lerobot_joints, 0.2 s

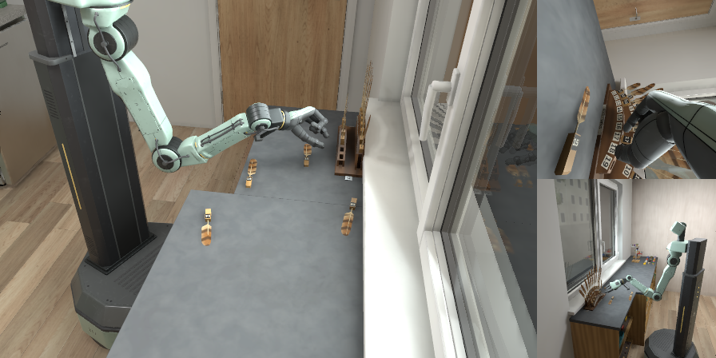R joints -27 12 112 36 -63 -80, 586 384 845, 70 31 -64, -16 94 28, 15, tips 19 32 149, 21 81 150, 8 52 86, -13 49 77. Torso joints 484. Base. Camera 1212 -869 1643, -46 68 -57, 83 56 1
{"j1.pos": -27.1, "j2.pos": 12.0, "j3.pos": 112.5, "j4.pos": 35.6, "j5.pos": -62.9, "j6.pos": -80.2, "grip.pos": 13, "thumb_x.pos": 19.2, "thumb_y.pos": 32.1, "thumb_z.pos": 148.9, "index_x.pos": 20.6, "index_y.pos": 80.6, "index_z.pos": 150.0, "middle_x.pos": 7.9, "middle_y.pos": 51.8, "middle_z.pos": 86.0, "ring_x.pos": -13.3, "ring_y.pos": 49.2, "ring_z.pos": 76.7, "t1.pos": 484.1, "forward.pos": 0.0, "left.pos": 0.0, "turn_left.pos": 0.0}

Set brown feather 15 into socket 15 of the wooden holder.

{"j1.pos": -30.5, "j2.pos": 13.5, "j3.pos": 115.4, "j4.pos": 22.5, "j5.pos": -69.5, "j6.pos": -62.2, "grip.pos": 13, "thumb_x.pos": 19.2, "thumb_y.pos": 32.6, "thumb_z.pos": 148.9, "index_x.pos": 20.2, "index_y.pos": 79.7, "index_z.pos": 149.9, "middle_x.pos": 7.9, "middle_y.pos": 51.8, "middle_z.pos": 89.0, "ring_x.pos": -13.3, "ring_y.pos": 48.0, "ring_z.pos": 79.8, "t1.pos": 484.1, "forward.pos": 0.0, "left.pos": 0.0, "turn_left.pos": 0.0}
